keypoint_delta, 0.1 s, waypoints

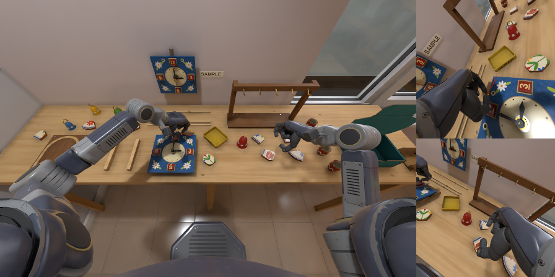R 269 496 330, -34 94 0, -17 -6 98, 19, tips 17 23 107, 17 71 108, 6 44 74, -10 40 66, -22 39 59. L -124 564 423, 0 100 0, -76 0 -65, 0, tips 18 -35 106, 19 -56 108, 7 -44 67, -10 -41 59, -21 -40 53. Base. Head 0 55. Camera 1487, 0 82 57, 100 0 0

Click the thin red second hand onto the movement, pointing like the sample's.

R498500500505501496503501505t500499501i500500500m500500500r500500500l501500499 L497499491494500500506500499t501497499i500502499m500500500r501500500l501500500 B500500500 E497499
